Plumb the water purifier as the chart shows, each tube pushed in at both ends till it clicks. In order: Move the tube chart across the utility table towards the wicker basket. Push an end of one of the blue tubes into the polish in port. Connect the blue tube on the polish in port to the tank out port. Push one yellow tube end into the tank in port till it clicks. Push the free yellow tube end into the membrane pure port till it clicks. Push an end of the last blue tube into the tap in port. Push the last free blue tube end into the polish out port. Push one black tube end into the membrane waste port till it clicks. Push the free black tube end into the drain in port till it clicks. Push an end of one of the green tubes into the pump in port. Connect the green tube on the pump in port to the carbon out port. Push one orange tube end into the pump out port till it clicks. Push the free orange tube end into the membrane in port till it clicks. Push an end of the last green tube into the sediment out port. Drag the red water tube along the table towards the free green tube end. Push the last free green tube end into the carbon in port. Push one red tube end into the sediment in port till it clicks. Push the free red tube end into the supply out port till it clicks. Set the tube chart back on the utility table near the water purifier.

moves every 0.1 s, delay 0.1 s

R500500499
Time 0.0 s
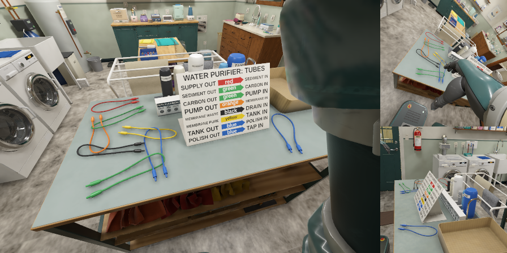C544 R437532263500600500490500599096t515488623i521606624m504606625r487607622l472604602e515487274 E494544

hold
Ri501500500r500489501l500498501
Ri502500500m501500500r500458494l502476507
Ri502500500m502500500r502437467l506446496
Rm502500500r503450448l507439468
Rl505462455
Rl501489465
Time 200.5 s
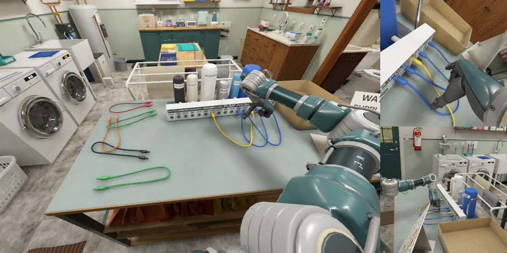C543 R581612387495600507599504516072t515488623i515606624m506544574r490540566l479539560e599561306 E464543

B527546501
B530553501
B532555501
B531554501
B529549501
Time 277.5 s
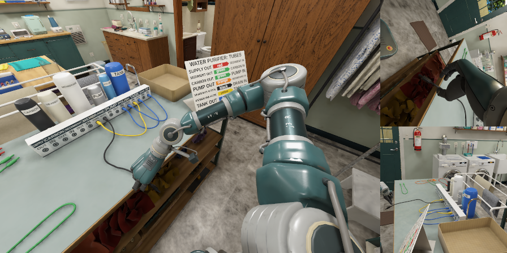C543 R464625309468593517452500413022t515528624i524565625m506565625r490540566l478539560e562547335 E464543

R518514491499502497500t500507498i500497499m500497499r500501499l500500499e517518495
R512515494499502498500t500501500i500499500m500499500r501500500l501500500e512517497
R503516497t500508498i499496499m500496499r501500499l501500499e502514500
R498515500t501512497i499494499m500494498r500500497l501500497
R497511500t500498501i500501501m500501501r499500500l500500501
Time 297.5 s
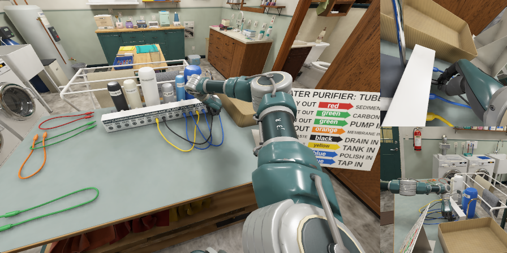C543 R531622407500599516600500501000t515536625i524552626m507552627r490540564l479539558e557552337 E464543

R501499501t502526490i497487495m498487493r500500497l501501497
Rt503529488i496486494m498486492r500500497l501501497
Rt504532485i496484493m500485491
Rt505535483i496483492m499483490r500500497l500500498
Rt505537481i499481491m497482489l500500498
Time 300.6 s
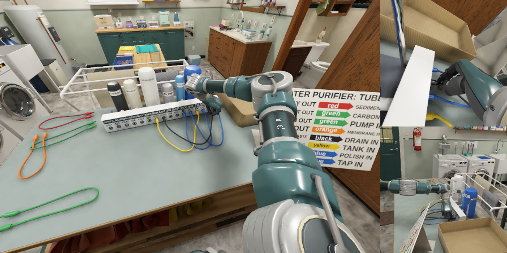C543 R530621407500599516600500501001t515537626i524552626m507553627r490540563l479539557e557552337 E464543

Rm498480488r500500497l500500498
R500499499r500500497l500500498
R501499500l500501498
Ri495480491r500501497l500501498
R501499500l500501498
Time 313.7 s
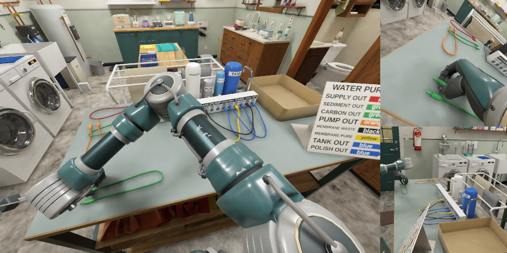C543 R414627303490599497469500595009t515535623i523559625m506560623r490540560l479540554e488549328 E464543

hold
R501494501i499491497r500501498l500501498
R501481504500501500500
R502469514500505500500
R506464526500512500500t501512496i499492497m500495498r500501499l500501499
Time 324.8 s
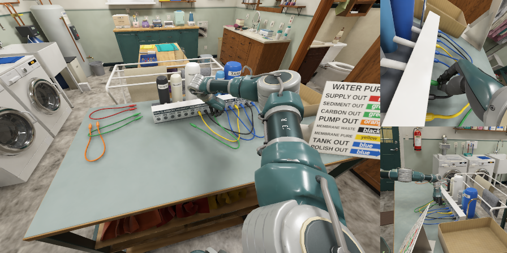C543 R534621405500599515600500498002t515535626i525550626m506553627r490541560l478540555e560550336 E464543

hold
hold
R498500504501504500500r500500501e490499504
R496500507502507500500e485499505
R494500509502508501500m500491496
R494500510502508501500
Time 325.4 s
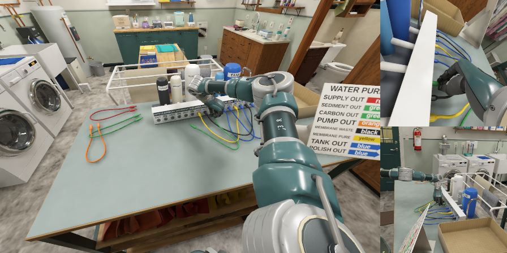C543 R533623406502599516600500490002t512535626i524550626m506554628r490541562l478540556e556552339 E464543

R494499509
R494498507t505515496
R494497507
R494497506
R495497505
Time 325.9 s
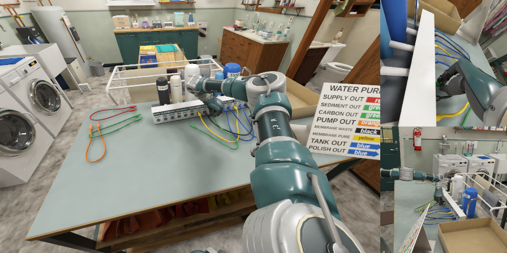C543 R533623407502599516599500486001t508536625i525551626m507555628r490541562l478540556e553552339 E464543

R496496505502500501500
hold
R496496504
R495497504
R494497504
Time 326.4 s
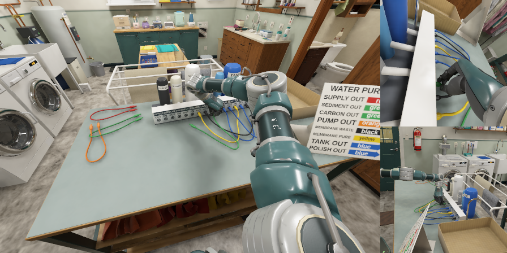C543 R533622407502599516599500485001t508536625i525551626m507554628r490541562l478540556e554552339 E464543

R494498504
R494499503501499501500
R497501502500494500500
R500502500500489500500
R502501498500489500500
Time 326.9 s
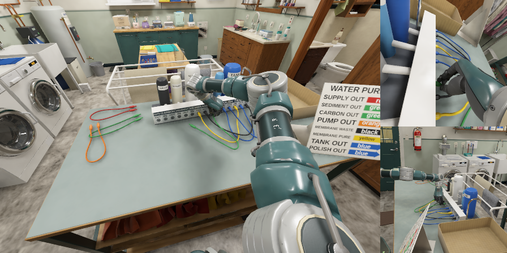C543 R533622407502599516600500492001t508536625i525551626m507554628r490541562l478540556e556552338 E464543

R502501497500492500500
R501501497
hold
hold
Rt507512497i498495498m499493496l501499501
R499501499500501500500t507502499i500505501m499502498r500500502l500500501
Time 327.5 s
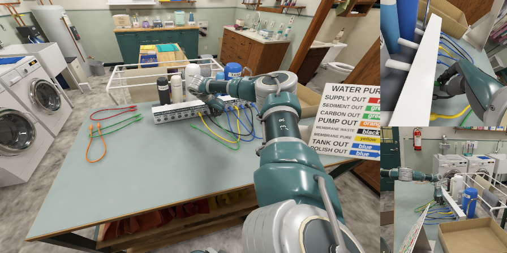C543 R534622406500599516600500499001t508536625i525551626m507554628r490540563l479539557e559551336 E464543

R498501499t507492499i500513500m499512498l500500502
R498501498500501500500t507489499i500517499m499515498r500500502l500500502
R499500498t505488499i499516498m500513499r500500502
R500497497500499500500t501493500i499509499m500506500
R501487493498495501500t500498500l501500501
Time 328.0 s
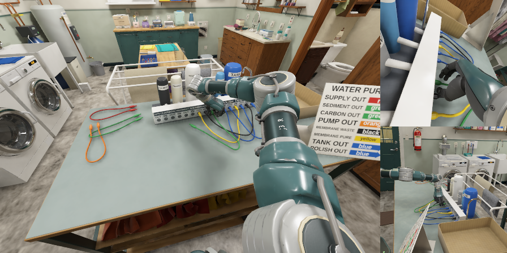C543 R533623406500599516600500499030t515524624i524570625m506569625r490540565l478539559e559551336 E464543

R504478487497490501500
R508477476496486501500
R511482466496484501500
R512488463496484501500
R510491467497487501500
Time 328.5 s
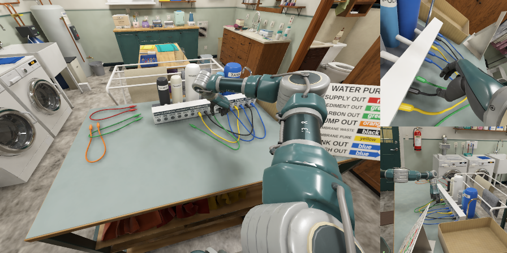C543 R537613393496599509597502522030t515524624i524570625m506570625r490540566l479539559e576549328 E464543

R506495480498492501500
hold
R499500499
hold
hold
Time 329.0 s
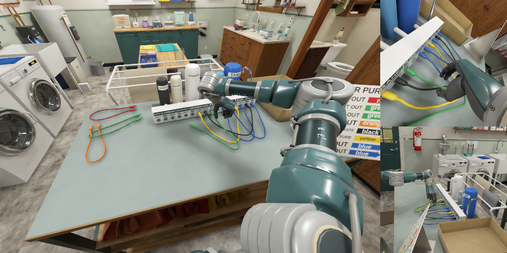C543 R539612389494600507596503529030t515524624i524570625m506570625r490540566l479539559e581550325 E464543

hold
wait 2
R496500507501506499500t500501500m500499500
R493502516503511499500t501509498i499496499m500495498r500500499l500500499
R490503523504515499500t500502500i500498500m500498500r500500501l500499500e470494517
R490503524504516499500t500506499i500498500m500497499r499500500e466493517
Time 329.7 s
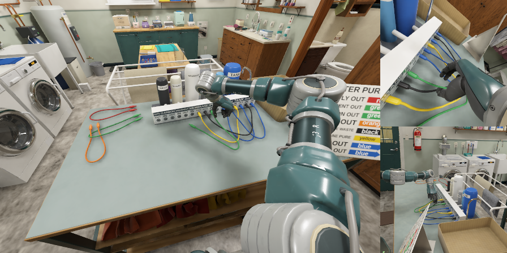C543 R536613395496599511599502516023t516529623i523567625m506566624r490540566l479539559e573549330 E464543

R491504522504515499500t501516495i499492498m500492497r500500498l500500498e466497516
R492506518504513499500t500500501i500498501m500499501r500499500l500501500
R495511513503508499500t500502500i500498500m500498500r500500499
R497516507t499491503i501503501m500504502r500500501l500500501
R499517502
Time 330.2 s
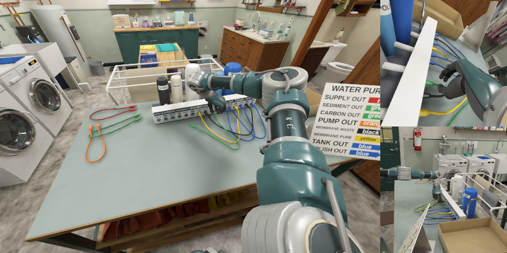C543 R533619404501599516600500498015t515533623i523564625m506563624r490540565l479540559e560549336 E464543

R500514499m500502501r500500501
R500508499
Rt500499500
hold
Rt500503500i500498500m500497500
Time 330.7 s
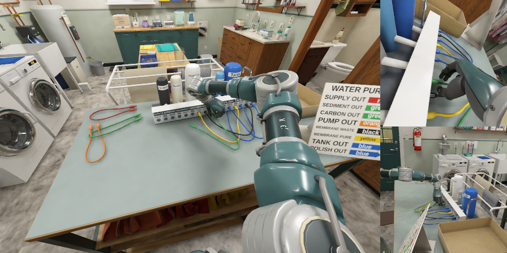C543 R533623404500599516600500498021t515529624i524565625m506565625r490540566l478539559e559551336 E464543

Rt500505500i500496500m500495500
Ri500496500m500495500
Rt500504500i500496500m500495500
Rt500504500i500496500m500495500
Rt500504500i500496500m500494500
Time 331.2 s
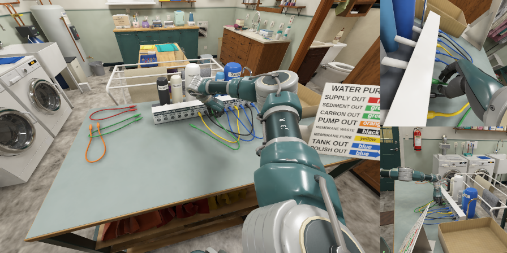C543 R533623404500599516600500498009t515535624i524560625m506559626r490540566l478539559e559551336 E464543

Rt500504500i500495500m500494499
Rt500504500i500495500m500493499
Rt500505500i500495500m500493499
Rt500506500m500498499
Rt500504499i499498500m500496498
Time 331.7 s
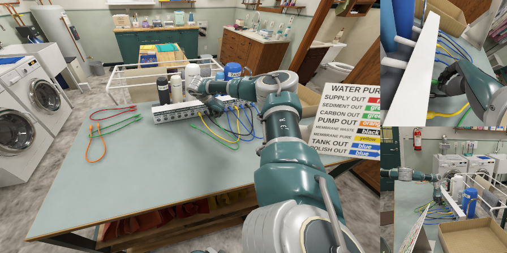C543 R533623404500599516600500498003t516536626i524554626m507555627r490540566l478539559e559551336 E464543

Rt501518494i498492497m499488495r500500499l500500499
Rt501520492i498490496m499486494r500500497l500500497
Rt501521492i498490496
Rt501520493r500500497
R501499500t500515495i498493498m498490496r500501498l501501498
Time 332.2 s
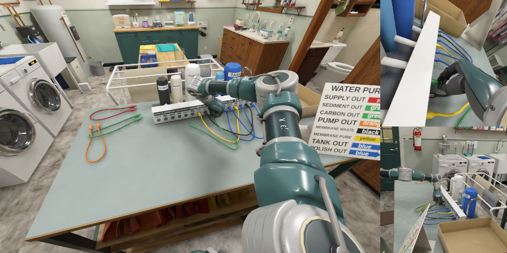C543 R533623404500599516600500498002t516537625i525554626m508555627r490540563l478539556e559551336 E464543

R502499501
R502500501t499512496i498495498m498492496l501500500
R502500501m498492496
Rr500500501
Rl500500501
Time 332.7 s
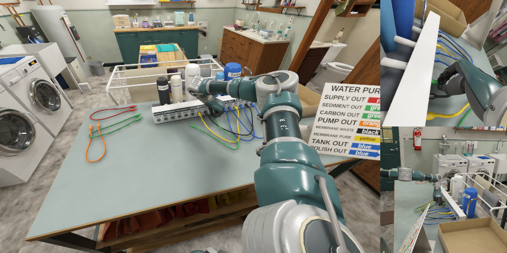C543 R534623405500599515600500498002t515536626i524553625m506555627r490541562l479540556e560551336 E464543

hold
hold
R500499504501504500500
R499500508501508500500
R497499510502510501500i499496499
R495499510503509501500
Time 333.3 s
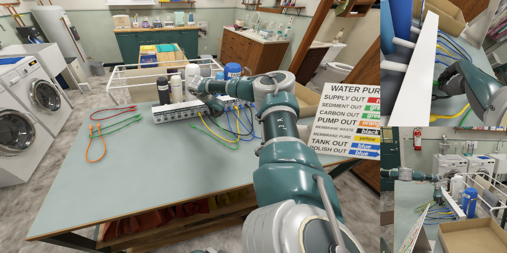C543 R534623407501599515600500491002t511536625i524552625m506555627r490541563l479540557e556552338 E464543

R495498508t505514496i499495498m500490495
Rt507513497i499495498m500490496
R497497504501501500500
hold
R497497504
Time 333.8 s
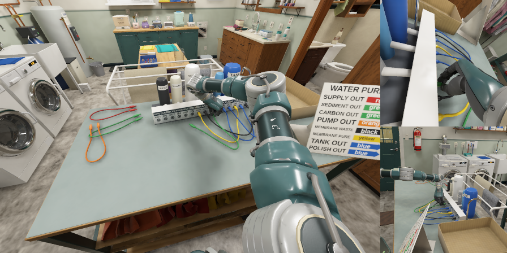C543 R533622408502599516599500484001t506539624i524553626m507556628r490541563l479540557e553552339 E464543

R498497503
R498496503
R498496503
R497497503
R496497502
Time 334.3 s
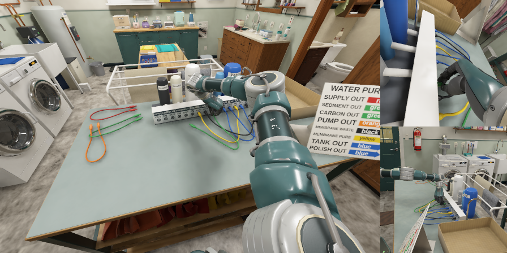C543 R533622408502599516599500484000t506539624i524553626m508556628r490541563l479540557e553552339 E464543

R495498502
R496499502501498501500
R499501499500493500500
R502501497500489500500
R504501495499489500500
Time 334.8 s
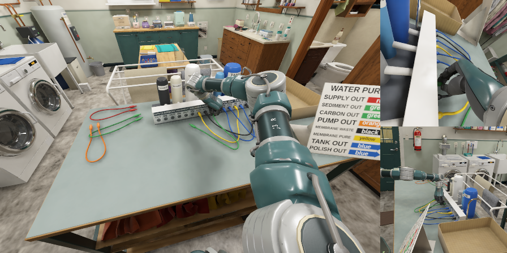C543 R533622407501599516600500492001t506539624i524553626m508556628r490541563l479540557e556551338 E464543

R504501494499492500500
R503501494t509510497
hold
Rt508511497
R501500496500499499500
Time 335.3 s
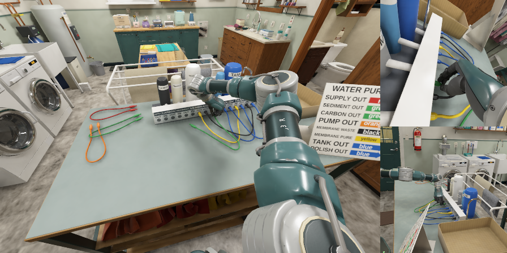C543 R534622406500599516600500499001t508537625i524552625m508554628r490541563l479540557e559551336 E464543

hold
hold
R500500498500501500500i499496499m498492496
R500500499500502500500t507506499i500501500m499497497r500500501l500500501
R499500498t506495500i500510501m499508498r500500502l500500502
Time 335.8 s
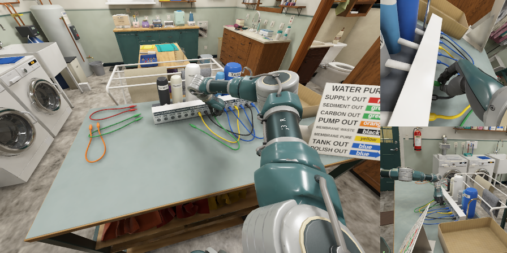C543 R534622406500599516600500499001t509537625i524553626m507554627r490541563l479540557e559551336 E464543

Rt506488500i501516501m499514498
R499500498500501500500t505487500i500515500m499514499r500500502
R499498497500500500500t502490500r500500502l500500501
R500488493499495500500t501496500i499503499m500503500
R503478487497490501500l500499501
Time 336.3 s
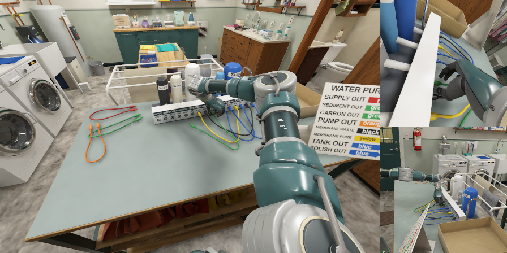C543 R533621405500599515600500501031t515524625i524569626m506570625r490541566l478540559e560550336 E464543

R508477476496485502500
R512483466496483502500
R512488463496484501500
R510491468496487501500
R505495480
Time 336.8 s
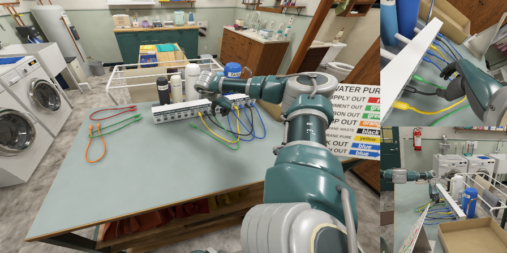C543 R538612390494600508596503527031t515524625i523569625m506570625r490541566l478539560e579550326 E464543

R501498492499497500500
hold
hold
hold
hold
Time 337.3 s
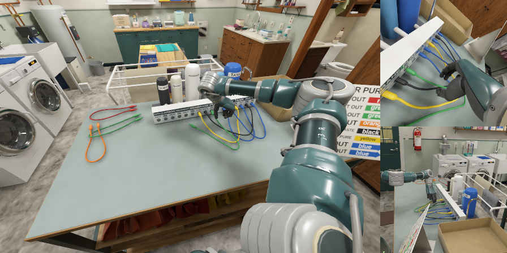C543 R539612389494600507596504529031t515524625i523569625m506570625r490541566l478539560e581550325 E464543

hold
R497501508502506499500t500505499i500499499m500498499
R493502517503512499500t501515497i500493499m500493498r500500498l501500498e477494514
R490503523504515499500t500504499i500499500m500498500r500499500l501500500e468491518
R490504524504516499500t501513496i499494499m500494498r500500498l500501499e465494518
R491505522504515499500t499494502i500502501m500502501r500500501l500500501e467500516
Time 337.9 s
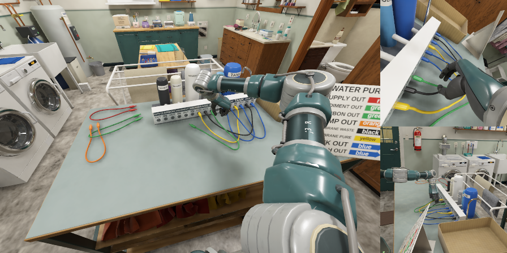C543 R535614399498599513600501507013t516536622i523564624m506564624r490540565l479539559e570547332 E464543

R492507519504513499500t499495502i500500501m500500501
R495511513503508499500t499498501i501500500m500500501r500500501
R497515507t500498500i500499500m500500501
R499517502t500498500
R500515499m500501500
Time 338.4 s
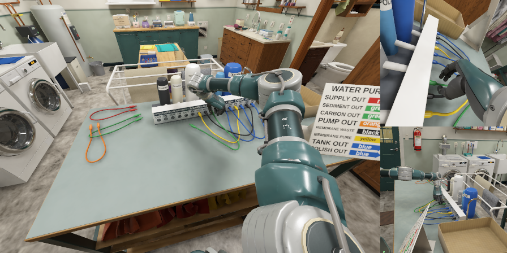C543 R533622404500599516600500498021t515529624i523565625m506565626r490540566l479539560e560550336 E464543

R500508499
hold
hold
Rt500502500i500497500m500497500
R500499498t500505500i500495500m500495500
hold
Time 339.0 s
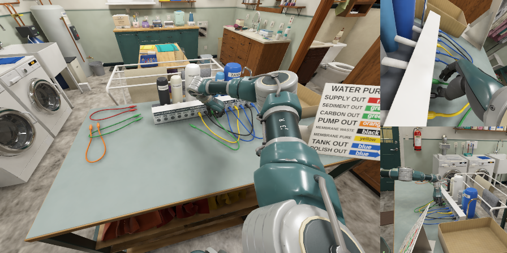C543 R533623404500599516600500498019t515529624i523563625m506564625r490540566l479539560e559551336 E464543

Rt500504500i500495500m500495500
Rt500504500i500495500m500495500
Ri500495500m500495500
Rt500504500i500495500m500494500
Rt500504500i500494500m500494500
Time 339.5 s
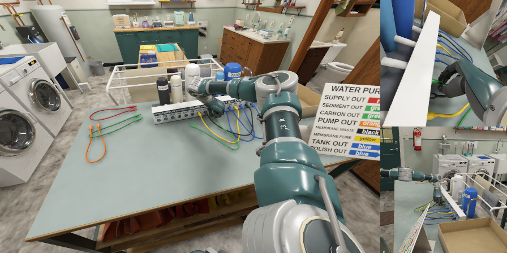C543 R533623404500599516600500498006t515536624i523555626m506557626r490540566l479539560e559551336 E464543

Rt500505500i500494500m500493499
Rt500506500i500499500m500492499
Rt500504499i500498499m500496498
Rt501517494i498489496m499489495r500500499l500500499
Rt503531487i496483493m498483491r500500497l500500497
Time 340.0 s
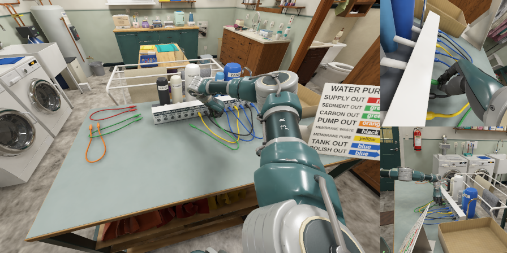C543 R533623404500599516600500498003t516535626i524552626m507555627r490540566l479539560e559551336 E464543

Rt502525491i496487495m498486493l501500497
Rt501519494i499489496m499489495r500500497
Rt503520493i501488496r500500497l500501498
R499500500t502521493m500489494
R499500500t501516495i498492497m499491495r499501499
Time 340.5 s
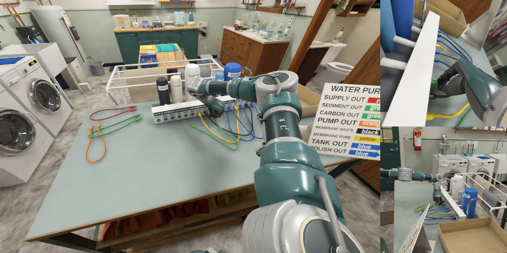C543 R533623405500599516600500498002t515535626i525550626m507554627r491540561l479540556e559551337 E464543

R500500501t501513496i498493497m499492496
Rr500501501l500500501
R501500501r500500501
hold
Ri497493498r500500501
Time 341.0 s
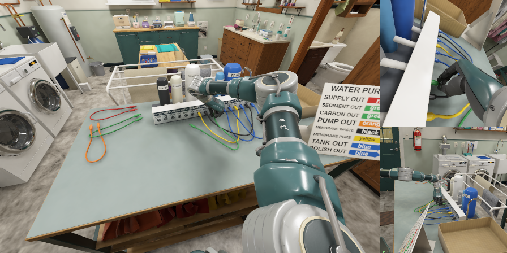C543 R534623405500599515600500498002t515535626i525551626m507554627r490541562l478540556e559551337 E464543

hold
hold
R498500504501504500500
R496500508502508501500
R494500511502510501500
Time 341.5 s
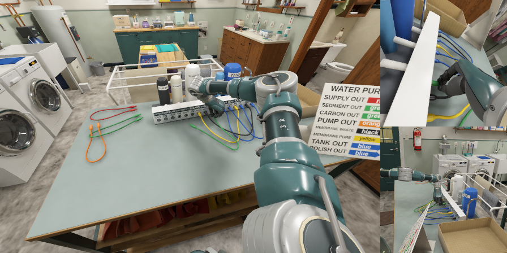C543 R534623406501599516600500494002t513535626i524550626m507553627r490541562l478540556e557552338 E464543

R494500513502510501500
R494499511t505514496
R494499507502502500500t508513497
R495498505
R495498505
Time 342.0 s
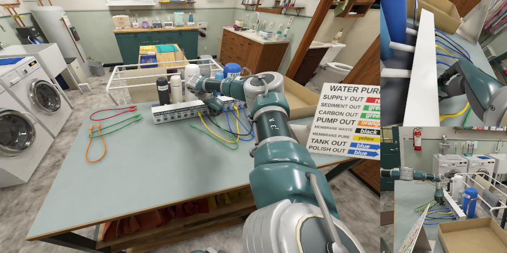C543 R533623408502599516599500483001t506537624i524551626m507555627r490541563l478540556e552553340 E464543

R495497505
R496497505
R496497505
R496497504
hold
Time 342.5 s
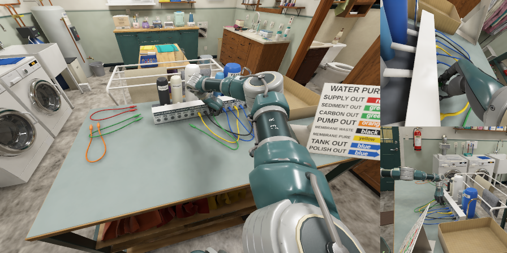C543 R533622409502599517599500483000t505539624i524551626m507555628r490541563l478540556e552552339 E464543

R495498503
R494499503
R495499502501499501500
R498501499500493501500
R502502496499487500500
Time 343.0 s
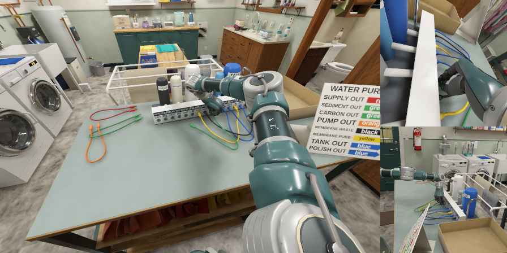C543 R532622408502599517599501484000t506539624i525552626m507555628r490541563l478540556e553552339 E464543

R503502494499487499500
R503501493499491499500
R502501493
hold
hold
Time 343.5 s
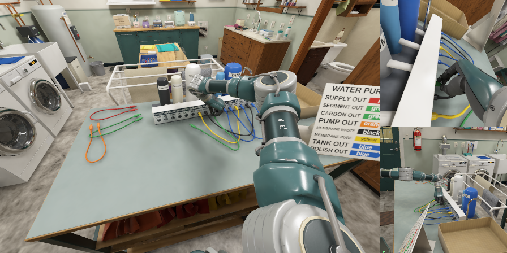C543 R534622406500599516600500500000t509537625i525552626m507553627r490541563l478540556e559551336 E464543

hold
R501502497500501500500t506511497i498492497m499493496l501500501
R500502498500502500500t506505498i499498499m499499497r500500501
Rt506495500i500510501m499509499r500500502l500500502
R499501498t505488500i499515500m499515499r500500502
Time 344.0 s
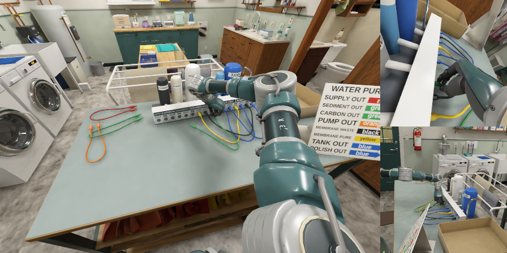C543 R533622406500599516600500498003t511536624i525554626m506555626r490541564l479540557e558551337 E464543

R499501497t505487500i500516499m500515499r500500502l500500502
R499498497500499500500t502490500i499511499m500509500
R501488493499495501500t501496500i499505499m500503500r500499501
R504478487497490501500t500499500l500499501
R508477476496486501500t500501500
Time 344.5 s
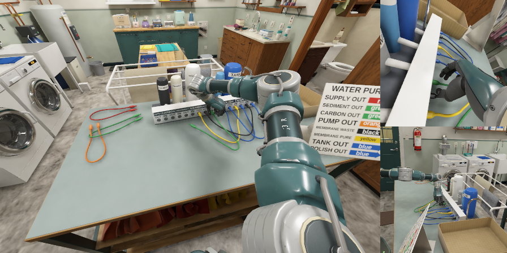C543 R534619404499599514600501505031t515523625i524570625m506570625r490540566l478540559e563549334 E464543

R511482466496483501500
R512487463496484501500
R510491467496487501500
R505495480497492501500
hold
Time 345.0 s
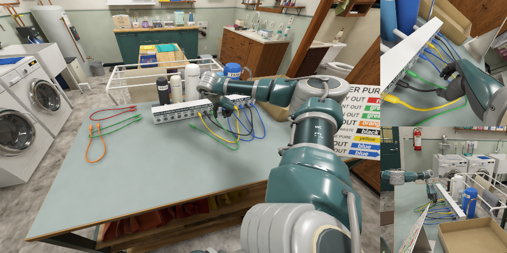C543 R539612389494600506595504529030t515524624i524570625m506570625r490540566l478539560e581550325 E464543

R499500499500500500500
hold
hold
hold
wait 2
R497500507501506499500t500501500i500501500
